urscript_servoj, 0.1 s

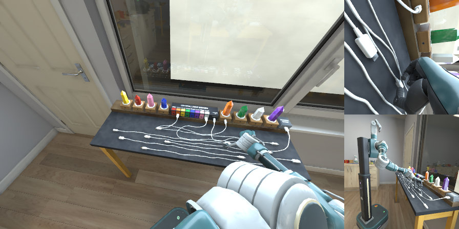R joints -49 37 33 101 -1 -57 34, 157 -642 11, -41 -44 -80, 75 -67 -2, 8, tips 18 30 107, 18 64 108, 6 43 75, -10 40 66, -22 39 59. Torso joints 773. Base. Head -35 48. Camera 114 -51 693, 55 -38 -74, -57 -82 0
servoj([-0.8583, 0.6524, 0.5821, 1.7687, -0.0235, -1.0018, 0.5932])
rq_move(233)
set_thumb([0.018, 0.030, 0.107])
set_index([0.018, 0.064, 0.108])
set_middle([0.006, 0.043, 0.075])
set_ring([-0.010, 0.040, 0.066])
set_little([-0.022, 0.039, 0.059])
set_torso([0.773])
set_base([0.000, 0.000, 0.0000])
set_head([-0.6085, 0.8385])

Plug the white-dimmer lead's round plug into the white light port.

servoj([-0.8456, 0.6482, 0.5709, 1.7526, -0.0347, -0.9913, 0.5973])
rq_move(232)
set_ring([-0.010, 0.040, 0.067])
set_little([-0.021, 0.039, 0.059])
